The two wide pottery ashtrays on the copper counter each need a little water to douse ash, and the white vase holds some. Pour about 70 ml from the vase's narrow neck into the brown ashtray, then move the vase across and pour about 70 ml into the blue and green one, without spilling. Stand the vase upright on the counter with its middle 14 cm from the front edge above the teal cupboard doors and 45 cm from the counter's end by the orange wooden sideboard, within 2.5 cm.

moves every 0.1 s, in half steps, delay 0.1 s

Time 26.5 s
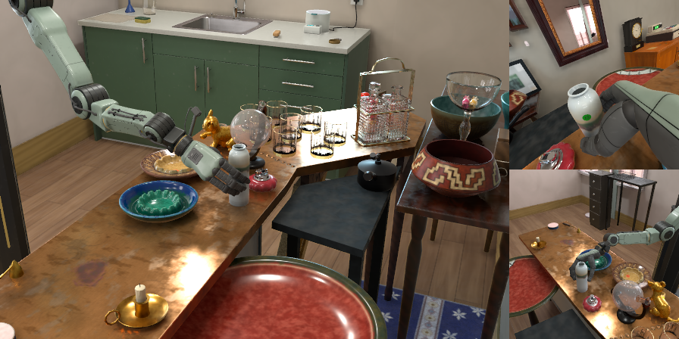C525 R492680621574561527535500406057t520518649i527591650m505598650r484589645e373650691

Rt501512499i500493499m500496499r500501500
Rt502526495i499484497m500491498r500501500
Rt503537490i499478495m500489498
Rt503534490r500494499
R500496500t503536489i500475494m500489498r500493498
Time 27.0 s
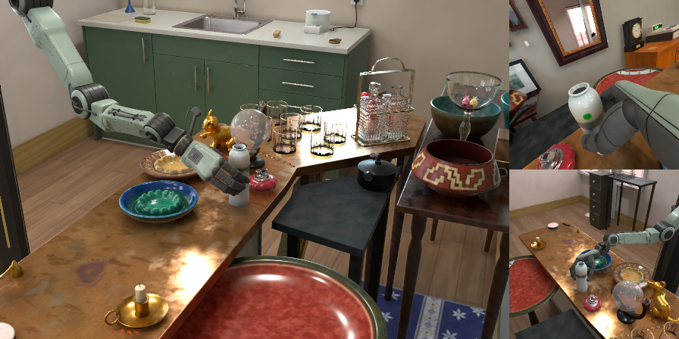C525 R492680621574562527535500406049t520524648i527591650m505594649r484589646e373650691

R499484502t503535490
R495466502r501493499
R483442507497498503500r501494499
R467426514493498508500
R453426524486496514500
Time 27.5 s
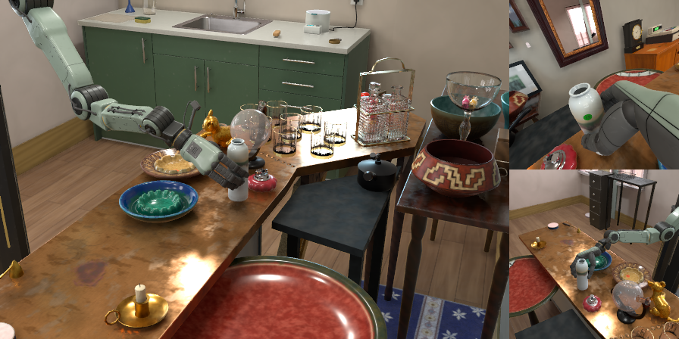C525 R490672622572564527536499407049t520523649i527590650m505593649r484587645e371652692

R442438532480492520500
R432450535476492525500
R426462540475492527500
R421472542475490527500
R416480544476490525500
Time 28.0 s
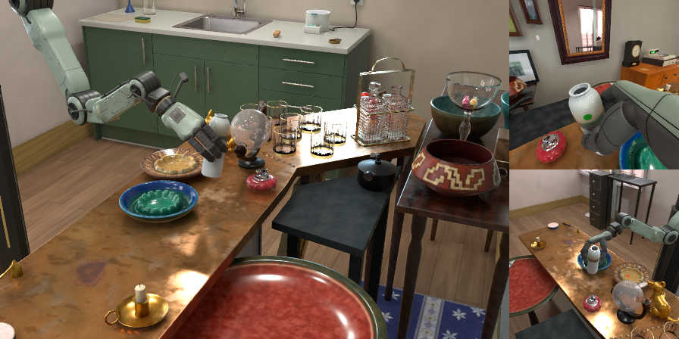C525 R471659631556582515542488410049t520523649i528590650m505592649r484587645e365659699

R412490545477490528500
R411498547477492528500
R415504546475492527500
R418512545475490527500
R421518544477490528500
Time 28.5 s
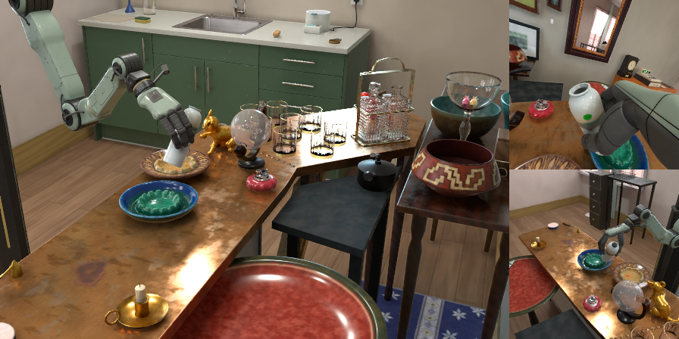C525 R447659643533594497552479417049t520523649i528590650m505592649r484587645e355668710

R426524541477492528500
R436530537475492527500
R444534531477492530500
R459536526478492526500
R472536518481492523500t501537489m501491498r500494499
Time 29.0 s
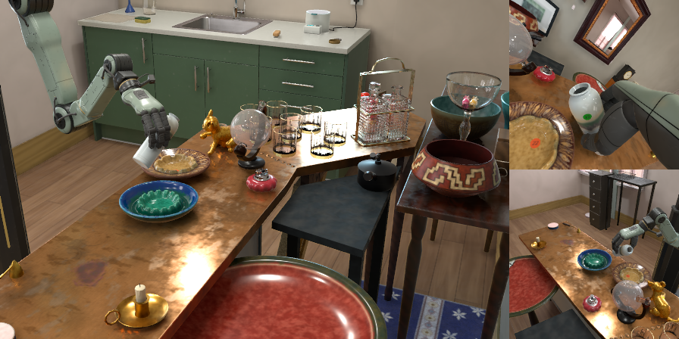C525 R428668651510597477563476426049t521523649i528590650m505592649r484586645e344675723

R483534511485494518500
R494526506490496511500
R497514503
R499502502499500502500
hold
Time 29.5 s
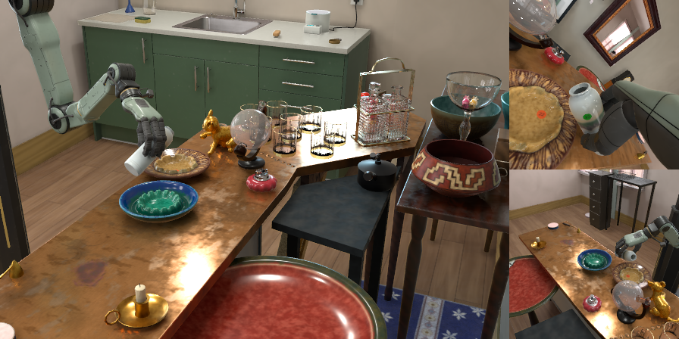C525 R424675653500595467569476431049t521523649i528590650m506592649r484586645e339676726

hold
hold
hold
R497498501497500501500
R497504501494500506500
